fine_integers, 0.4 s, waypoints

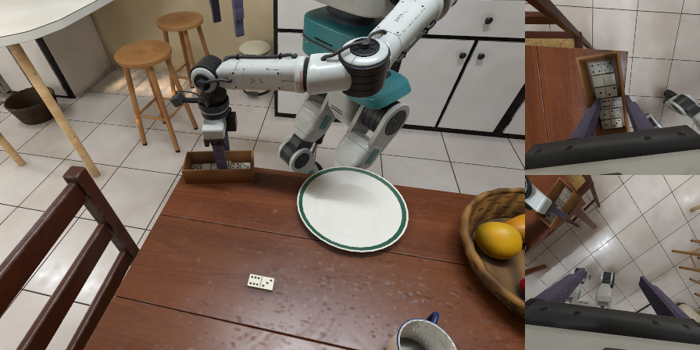R 375 -148 266, 0 0 -100, 0 -100 0, 128. L 557 120 22, 0 0 -100, -55 -84 0, 55. Camera 760 665 567, -35 -60 -72, -84 54 -4
37479,-14763,26646,-31415,10,-17,12800,55745,11958,2184,-30077,8996,20,5483

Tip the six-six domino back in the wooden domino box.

37469,-14785,26642,-31417,21,-14,12800,55994,12377,2488,-28911,8630,-630,5433
